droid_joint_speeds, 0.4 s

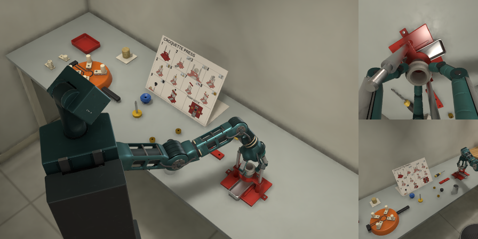R joints 82 56 49 -24 -73 -142, 120 -621 127, 0 0 -100, 49 87 0, 48, tips 0 -31 152, 28 16 152, -29 17 152. Torso joints 632. Base. Camera -801 -72 1537, 66 -18 -73, -28 -96 -1

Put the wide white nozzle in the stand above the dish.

[0.00, 0.00, -0.05, -0.01, 0.04, 0.02, 0.77, 0.000, 0.000, 0.000, 0.000, 0.000, 0.000, 0.000, 0.000, 0.000, 0.000, 0.000, 0.000, 0.000]
